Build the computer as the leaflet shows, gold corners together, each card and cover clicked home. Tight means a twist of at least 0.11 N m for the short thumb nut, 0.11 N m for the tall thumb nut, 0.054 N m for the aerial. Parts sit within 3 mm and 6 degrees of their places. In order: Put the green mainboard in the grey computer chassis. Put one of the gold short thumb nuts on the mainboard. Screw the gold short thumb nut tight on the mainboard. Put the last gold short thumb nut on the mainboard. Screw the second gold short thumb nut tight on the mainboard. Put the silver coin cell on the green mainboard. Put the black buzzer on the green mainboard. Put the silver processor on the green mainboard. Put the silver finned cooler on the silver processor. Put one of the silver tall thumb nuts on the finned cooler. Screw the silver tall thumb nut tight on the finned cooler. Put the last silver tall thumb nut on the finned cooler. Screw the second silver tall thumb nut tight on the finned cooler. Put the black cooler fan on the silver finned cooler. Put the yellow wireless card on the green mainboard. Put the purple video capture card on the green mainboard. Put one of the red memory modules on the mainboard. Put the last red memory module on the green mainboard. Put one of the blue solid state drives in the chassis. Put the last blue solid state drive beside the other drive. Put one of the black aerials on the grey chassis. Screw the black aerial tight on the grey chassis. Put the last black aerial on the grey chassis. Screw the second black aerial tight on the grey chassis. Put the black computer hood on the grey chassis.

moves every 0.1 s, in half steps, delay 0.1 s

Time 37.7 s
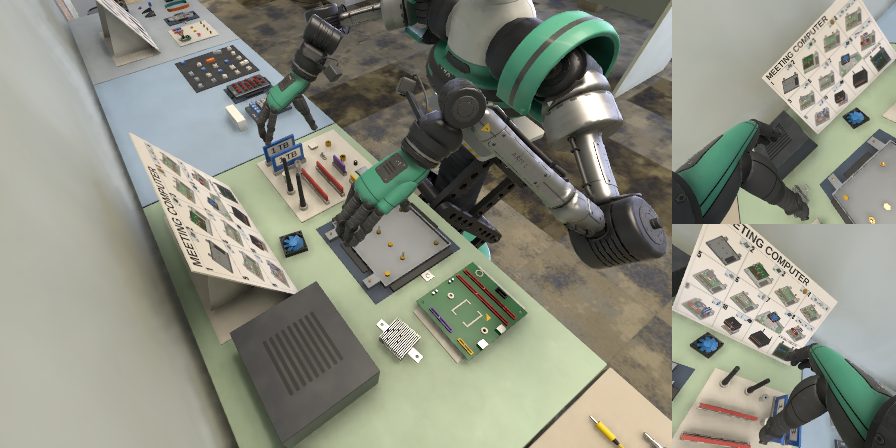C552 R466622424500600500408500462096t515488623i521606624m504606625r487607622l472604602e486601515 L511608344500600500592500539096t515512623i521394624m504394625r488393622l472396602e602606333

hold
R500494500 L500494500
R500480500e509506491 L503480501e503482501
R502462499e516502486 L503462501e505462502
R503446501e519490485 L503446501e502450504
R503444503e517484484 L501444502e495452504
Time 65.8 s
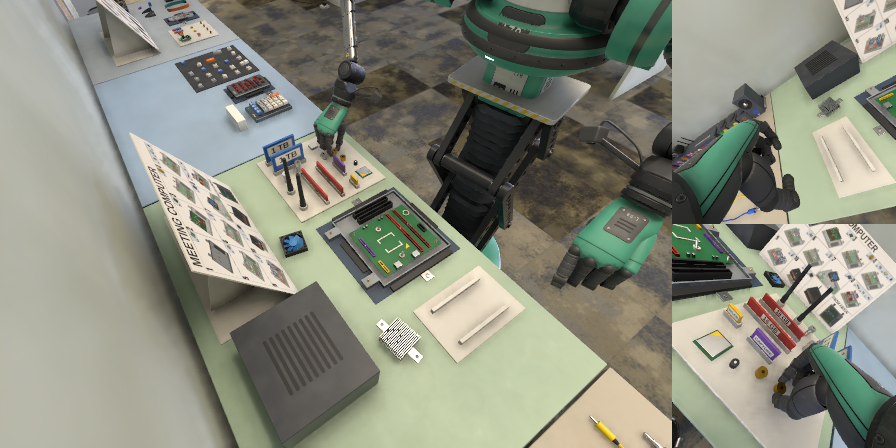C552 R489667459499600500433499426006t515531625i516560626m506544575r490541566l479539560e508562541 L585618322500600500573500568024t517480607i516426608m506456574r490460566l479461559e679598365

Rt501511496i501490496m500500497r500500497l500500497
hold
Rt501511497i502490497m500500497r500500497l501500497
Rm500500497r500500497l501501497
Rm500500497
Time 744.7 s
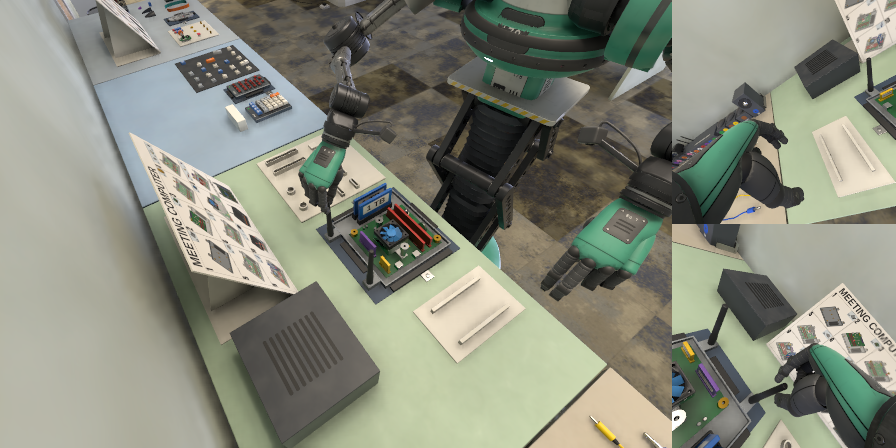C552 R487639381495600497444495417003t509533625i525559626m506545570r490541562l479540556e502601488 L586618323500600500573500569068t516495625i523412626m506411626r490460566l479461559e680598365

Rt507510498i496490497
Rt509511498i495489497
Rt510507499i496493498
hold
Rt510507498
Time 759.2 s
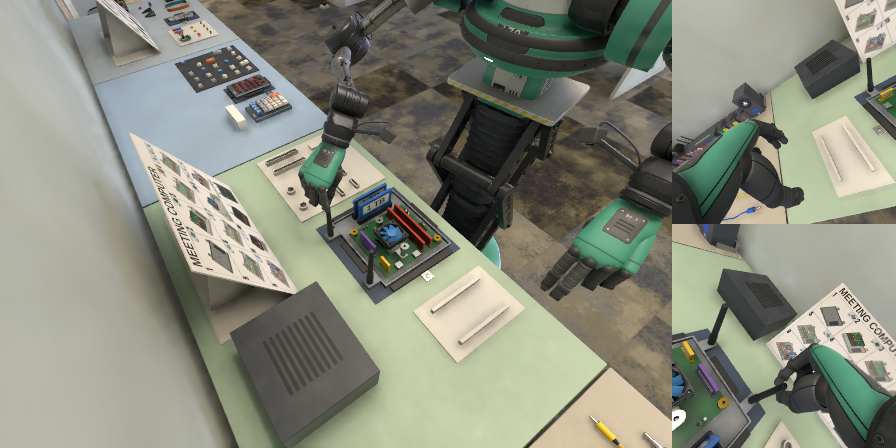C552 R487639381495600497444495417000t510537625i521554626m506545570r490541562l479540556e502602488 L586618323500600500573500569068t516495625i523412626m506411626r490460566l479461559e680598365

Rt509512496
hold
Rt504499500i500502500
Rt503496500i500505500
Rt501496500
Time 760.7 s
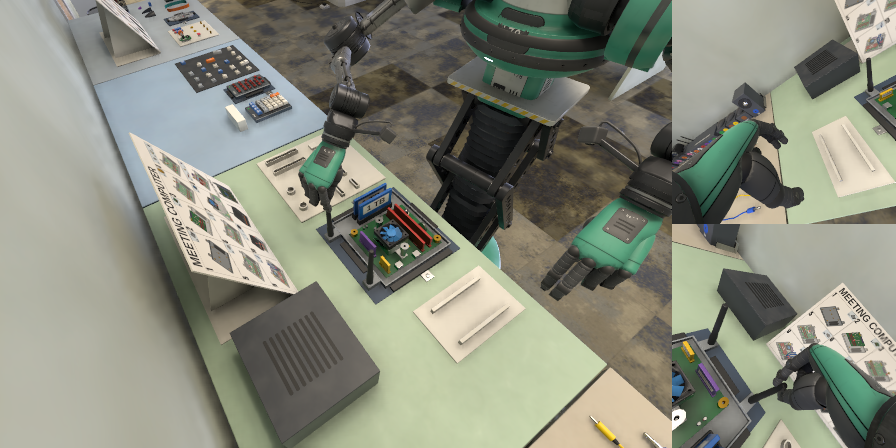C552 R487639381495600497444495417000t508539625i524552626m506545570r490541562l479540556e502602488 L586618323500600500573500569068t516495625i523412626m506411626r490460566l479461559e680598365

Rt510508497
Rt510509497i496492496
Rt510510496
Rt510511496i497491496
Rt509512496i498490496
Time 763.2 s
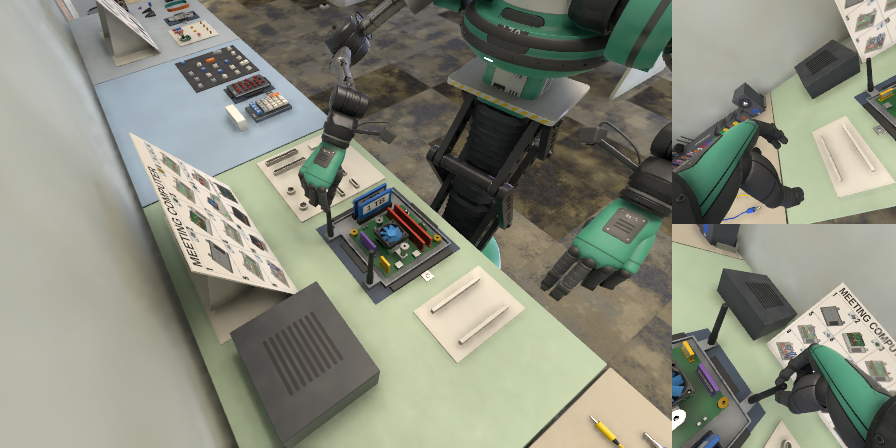C552 R487639381495600497444495417000t512536625i519555626m506545570r490541562l479540556e502602488 L585618323500600500573500569068t516495625i523412626m506411626r490460566l479461559e680598365

Rt505501500i498501500
Rt504498500i499503500
Rt504496500i500505500
Rt501497499
Rt495499500i505502500
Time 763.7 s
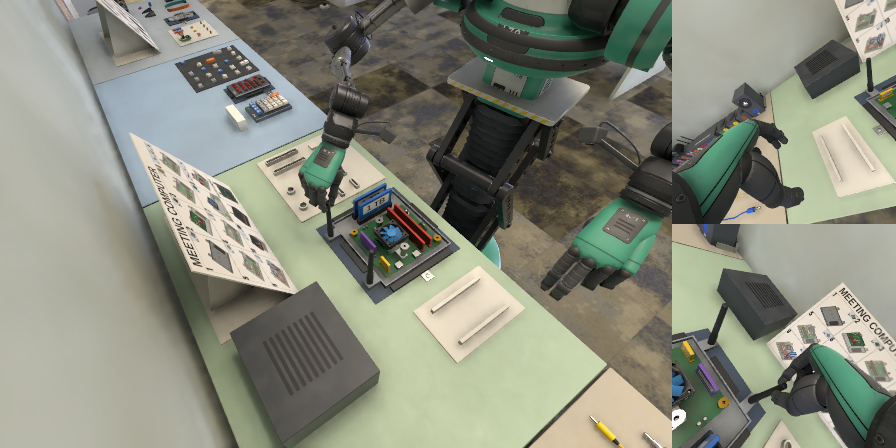C552 R487639381495600497444495417003t518533625i516558626m506545570r490541562l479540556e502602488 L586618323500600500573500569068t515495625i523412626m506411626r490460566l479461559e680598365

Rt490502500i509499500
Rt488505500i510496500
Rt493506500i506494500
Rt500508499i500492499
Rt507510498i496490497
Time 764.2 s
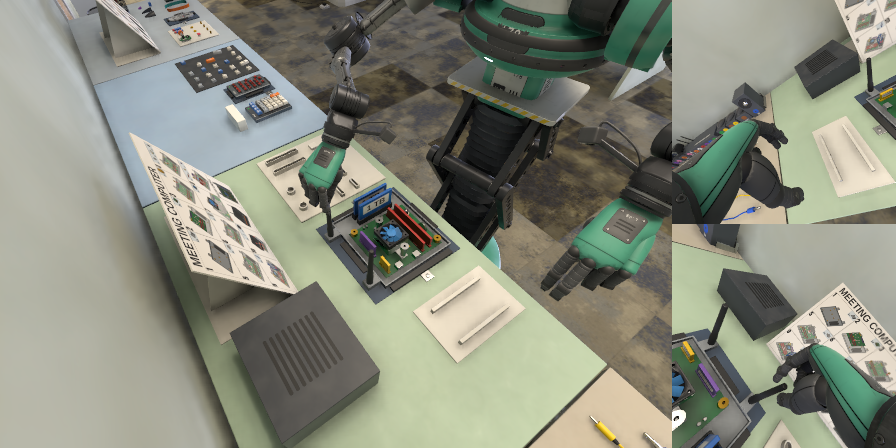C552 R487639381495600497444495417000t506536625i527557626m506545570r490541562l479540556e502602488 L586618323500600500573500569068t516495625i523412626m506411626r490460566l479461559e680598365

Rt510511498i495489497
Rt510507499i496493498
hold
Rt510507498i497493497
Rt510509497i497492496
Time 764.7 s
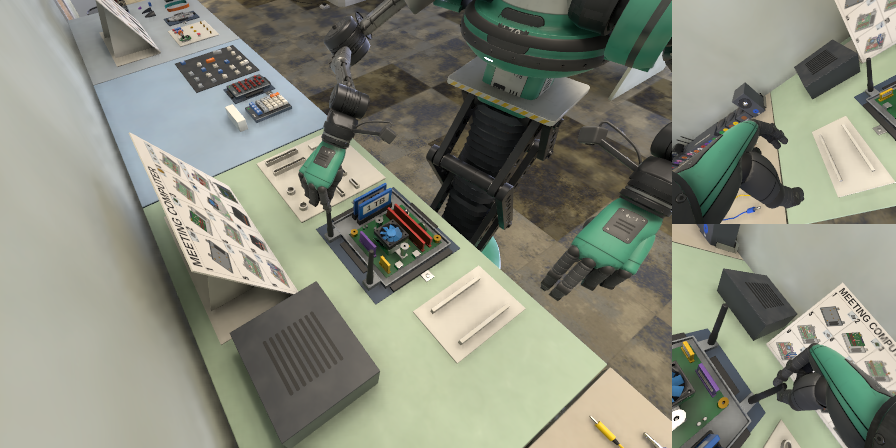C552 R487639381495600497444495417000t509538625i523553626m506545570r490541562l479540556e502602488 L586618323500600500573500569068t516495625i523412626m506411626r490460566l479461559e680598365

Ri497492496
Ri497491496
Rt509511496i497490496
Rt509512496
hold
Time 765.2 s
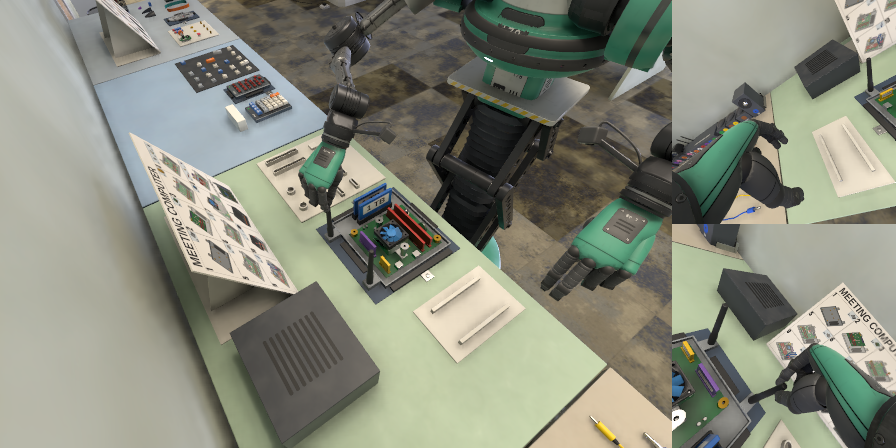C552 R487639381495600497444495417000t512536625i518555626m506545570r490541562l479540556e502602488 L586618323500600500573500569068t516495625i523412626m506411626r490460566l479461559e680598365

Rt505500500i499502500
Rt504497500i500505500
Rt502496500i499505500
Rt498498500i503503500
Rt491500500i507500500
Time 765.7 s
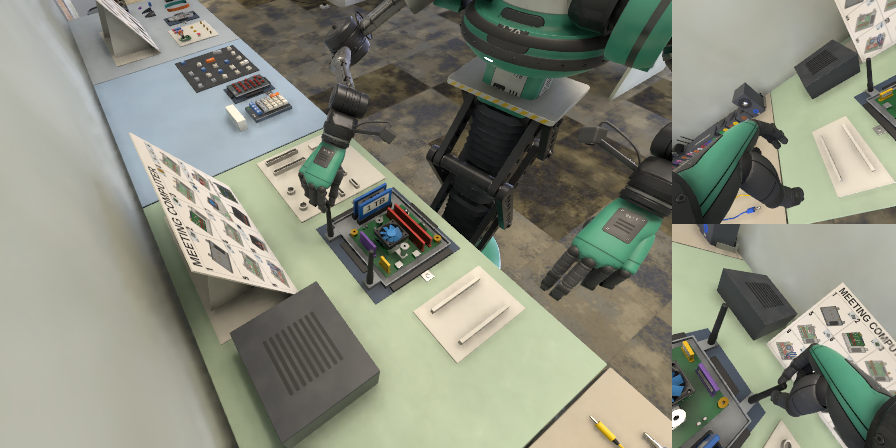C552 R487639381495600497444495417004t518533625i516559626m506545570r490541562l479540556e502602488 L585618323500600500573500569068t516495625i523412626m506411626r490460566l479461559e680598365

Rt489504500i511497500
Rt490505500i509495500
Rt497507499i503493499
Rt505509499i497491498
R500500500t509511498i494489497
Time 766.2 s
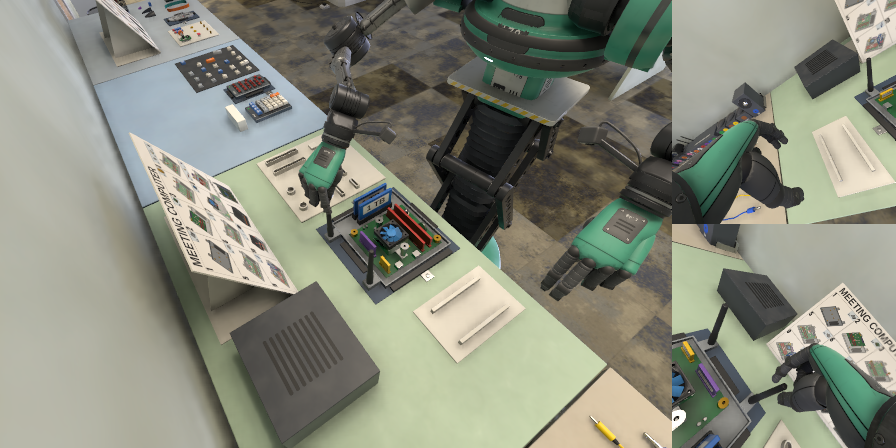C552 R487639381495600497444495417000t506536625i527556626m506545570r490541562l479540556e502602488 L586618323500600500573500569068t516495625i523412626m506411626r490460566l479461559e680598365

Rt510507499i495493498
hold
Rt510507498
Ri498493497
Rt510509497i497492496
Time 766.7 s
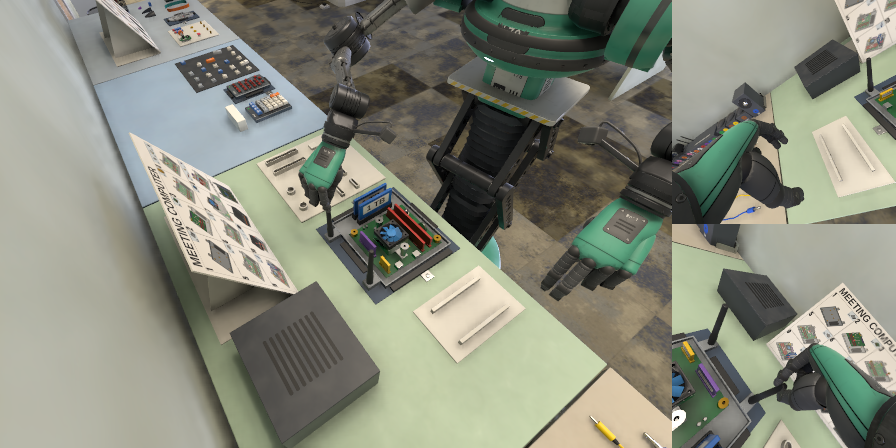C552 R487639381495600497444495417000t509538625i522553626m506545570r490541562l479540556e502602488 L586618323500600500573500569068t515495625i523412626m506411626r490460566l479461559e680598365

Rt510510496
Rt510511496i497491496
hold
hold
Rt508500500i498502500
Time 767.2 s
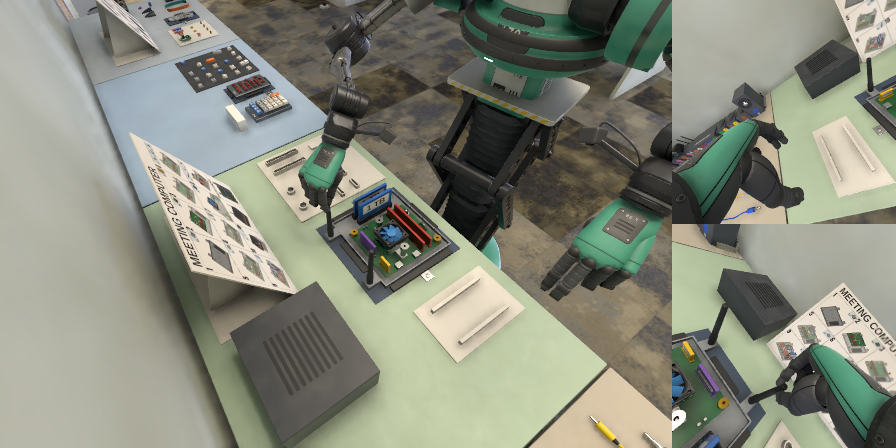C552 R487639380495600497444495417000t510536625i518554625m506545570r490541562l479540556e502602488 L586618323500600500573500569068t516495625i523412626m506411626r490460566l479461559e680598365

Rt508497500i498505500
Rt508496500i498506500
Rt502497500i501504500
Rt494499500i505502500
Rt489503500i509498500
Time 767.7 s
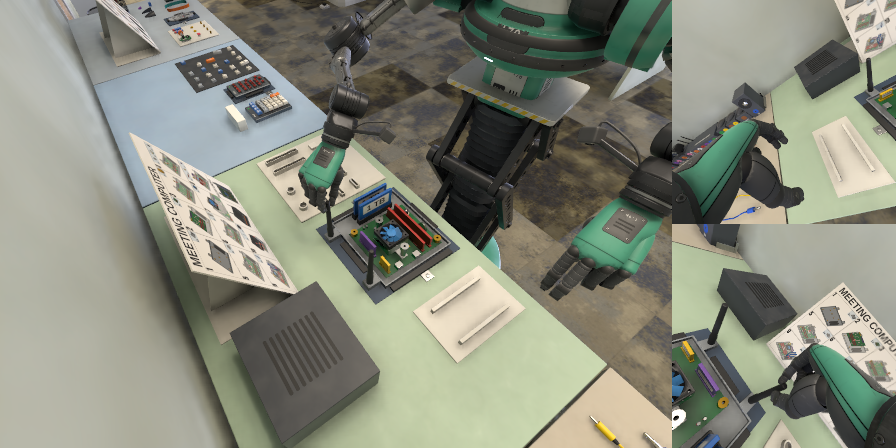C552 R487639381495600497444495417005t518532625i516560625m506545570r490541562l479540556e502602488 L585618323500600500573500569068t515495625i523412626m506411626r490460566l479461559e680598365

Rt489505500i510495500
Rt495507500i506494500
Rt502508500i500492499
Rt508510498i495489497
Rt509511498i494489497
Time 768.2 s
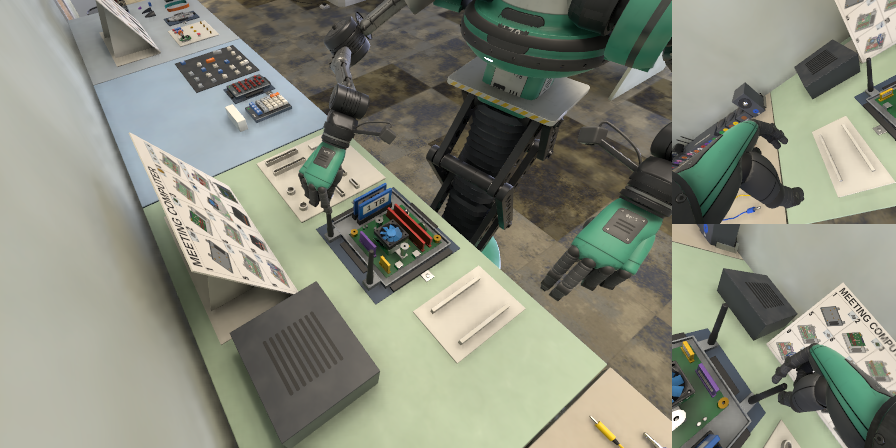C552 R487639381495600497444495417000t507538625i527554625m506545570r490541562l479540556e502602488 L586618323500600500573500569068t515495625i523412626m506411626r490460566l479461559e680598365

Rt510507499i496493498
Rt510507499
Rt510508498i497493497
Rt511508497i497493496
Rt511509497i496492496
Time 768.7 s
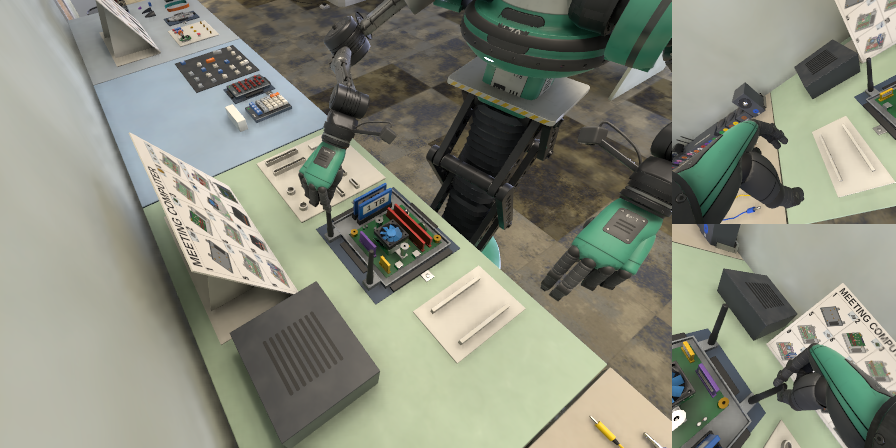C552 R487639380495600497444495417000t508538625i522553626m506545570r490541562l479540556e502602488 L586618323500600500573500569068t516495625i523412626m506411626r490460566l479461559e680598365

hold
Rt512510497
Rt513511497i499491497
hold
Rt511497500i498504500
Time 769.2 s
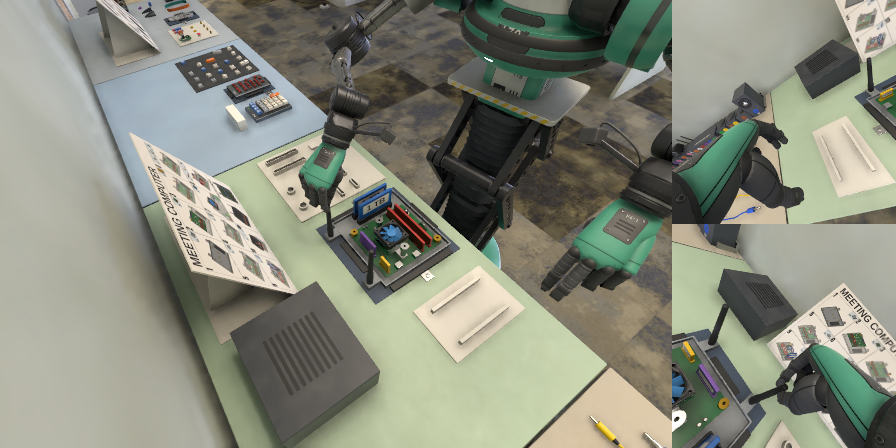C552 R487639380495600497444495417000t508537624i518554626m506545570r490541562l479540556e502602488 L586618323500600500573500569068t515495625i523412626m506411626r490460566l479461559e680598365

Rt510495500i498507500
Rt506495500
Rt498498500i503503500
Rt491501500i508499500
Rt489504500i511496500
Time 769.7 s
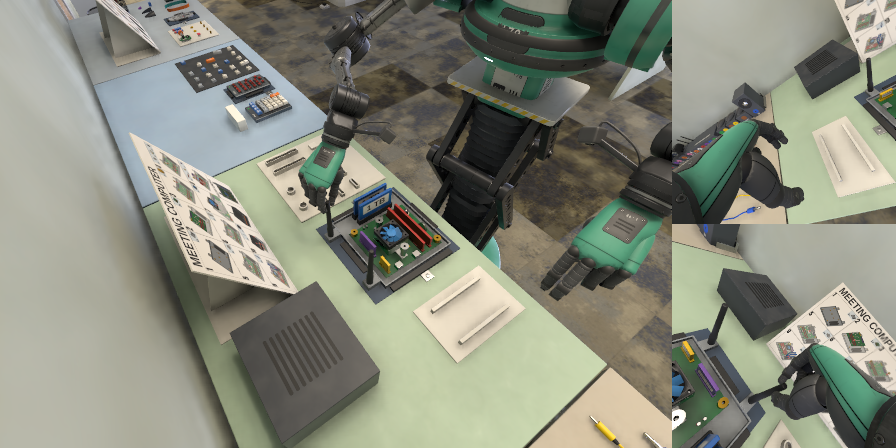C552 R487639381495600497444495417005t515532625i518560626m506545570r490541562l479540556e502602488 L586618323500600500573500569068t516495625i523412626m506411626r490460566l479461559e680598365

Rt493506500i508495500
Rt499507500i502493499
Rt506510499i496490498
Rt509511498i494489497
Rt510507499i496493498
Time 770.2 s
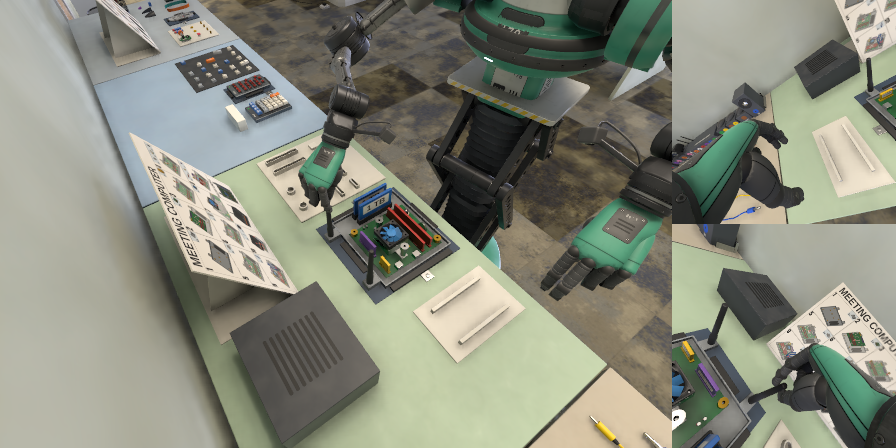C552 R487639381495600497444495418000t508539625i525552625m506545570r490541562l479540556e502602488 L585618323500600500573500569068t515495625i523412626m506411626r490460566l479461559e680598365

hold
Rt510507498i497493497
hold
Rt510509497i496492496
Rt511510497
Ri497492496
Rt512511497
Ri498491497
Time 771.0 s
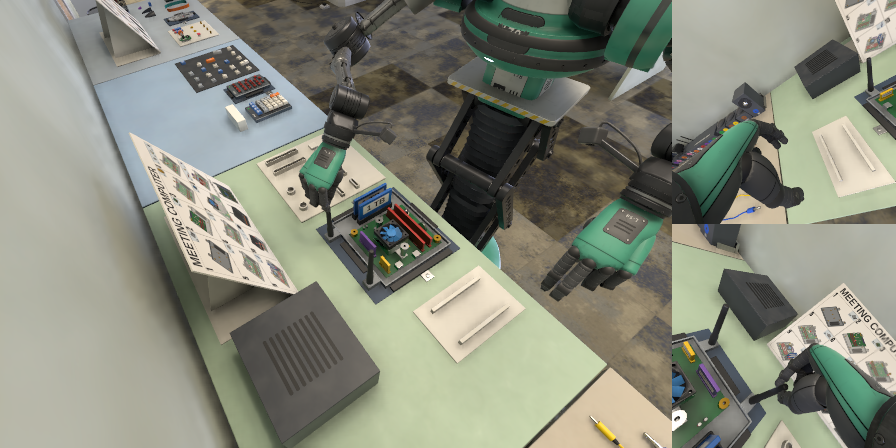C552 R488639380496600497444495417000t508538624i520553625m506545570r490541562l479540556e502602488 L586618323500600500573500569068t515495625i523412626m506411626r490460566l479461559e680598365

Rt510509497i499492497
Rt510502499i499498499
Rt509495500i499505500
Rt508494500i499506500
Rt505496500
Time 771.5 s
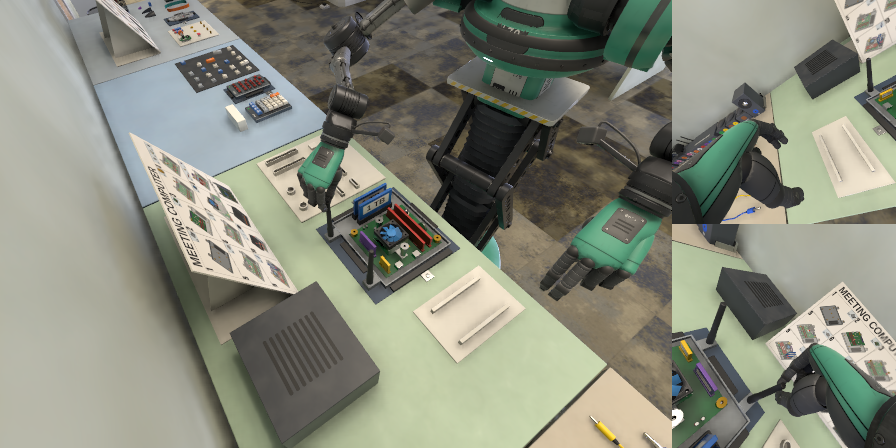C552 R487639381495600497444495418000t513536624i516556625m506545570r490541562l479540556e502602488 L585618323500600500573500569068t516495625i523412626m506411626r490460566l479461559e680598365

Rt501498500i500503500
Rt498499500i501501500
hold
Rt499500500i499500500m500500501
Rt499501500i499501500m500499504r500499503l500500502
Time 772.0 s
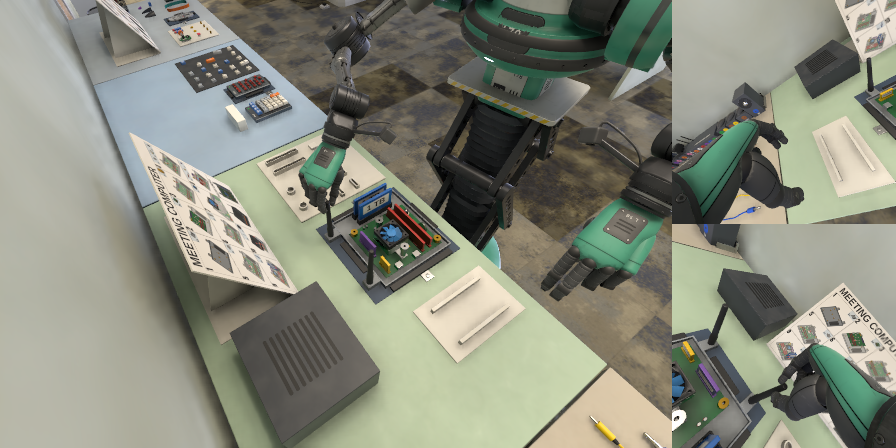C552 R487639380495600497444495417006t517531624i517560625m506545570r490541562l479540556e502602488 L586618323500600500573500569068t516495625i523412626m506411626r490460566l479461559e680598365

Rt499501500
Rt499499500i500503500m500499503r500499503
R500500500t499498500l500499501
Ri499502500
R500502500
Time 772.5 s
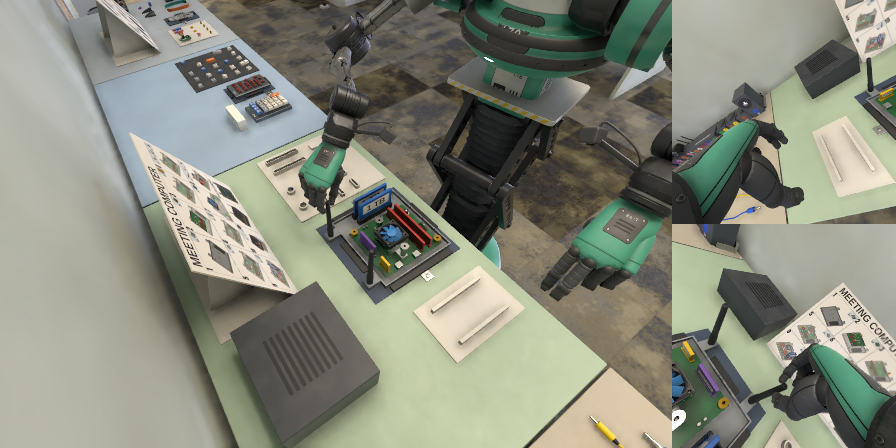C552 R487639380495600497444495417007t516531624i516563625m506544574r490540566l478540558e502602488 L586618323500600500573500569068t515495625i523412626m506411626r490460566l479461559e680598365

Rl501500501
R500502500
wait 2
R500500500
R500502500
hold
